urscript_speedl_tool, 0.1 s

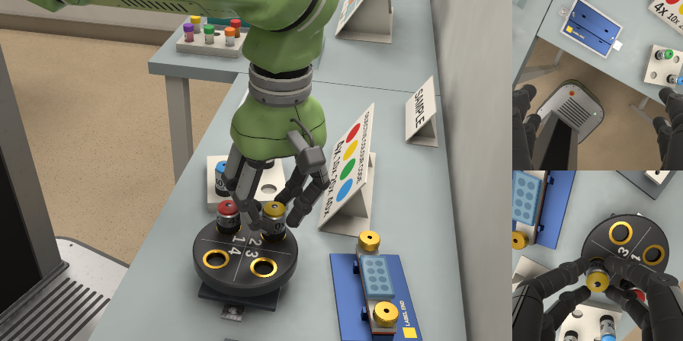R 26 395 458, 0 100 0, -93 0 -36, 15, tips 18 -15 146, 18 15 146, -18 16 146, -18 -16 147. L -109 259 826, 19 98 -11, 25 -15 -96, 126, tips 18 74 147, 18 -74 147, -18 -74 147, -18 74 147. Camera 481, 1 60 80, 100 -2 0

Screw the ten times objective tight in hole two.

speedl(in_tool([0.000, 0.004, 0.000, 0.00, -0.03, -2.26]), a=5) # right
rq_move(226) # right
set_thumb([0.000, 0.000, 0.000]) # right
set_index([0.000, 0.000, 0.000]) # right
set_middle([0.000, 0.000, 0.000]) # right
set_ring([0.000, 0.000, 0.000]) # right
speedl(in_tool([0.000, 0.000, 0.000, 0.00, 0.00, 0.00]), a=5) # left
rq_move(0) # left
set_thumb([0.000, 0.000, 0.000]) # left
set_index([0.000, 0.000, 0.000]) # left
set_middle([0.000, 0.000, 0.000]) # left
set_ring([0.000, 0.000, 0.000]) # left
